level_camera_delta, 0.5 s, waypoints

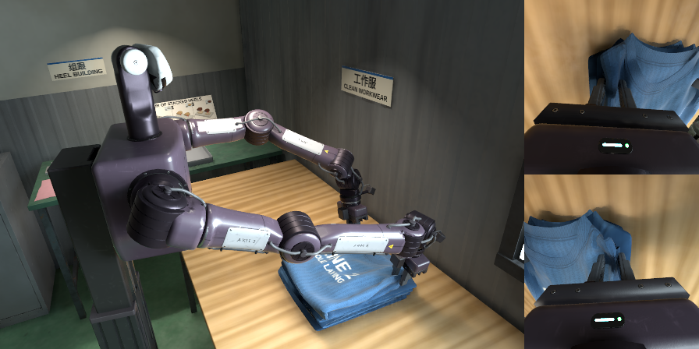R 353 762 828, -7 98 20, 37 21 -90, 25. L 270 762 1033, 10 97 -20, 36 -22 -90, 25. Base. Camera 842, -3 44 90, 100 6 0

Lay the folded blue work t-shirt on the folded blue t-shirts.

R502500495494500498516 L498500506507500503515 B500500500
